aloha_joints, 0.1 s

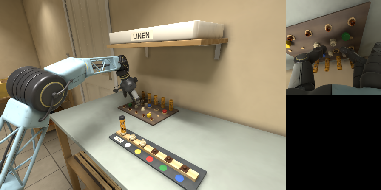R joints -3 26 37 73 -28 70 -43, 771 320 57, 35 1 -94, 10 99 5, 42, tips 0 -34 176, 30 123 158, 0 31 178, -30 124 157. Torso joints 78. Camera 358 -481 416, 48 81 -33, 85 -52 -5
[-0.052, 0.447, 0.648, 1.268, -0.484, 1.230, -0.751, 0.27, 0.000, -0.034, 0.176, 0.030, 0.123, 0.158, 0.000, 0.031, 0.178, -0.030, 0.124, 0.157, 0.078]

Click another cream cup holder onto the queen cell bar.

[-0.051, 0.445, 0.646, 1.290, -0.485, 1.210, -0.743, 0.22, 0.000, -0.029, 0.176, 0.030, 0.125, 0.157, 0.000, 0.026, 0.178, -0.030, 0.124, 0.158, 0.078]
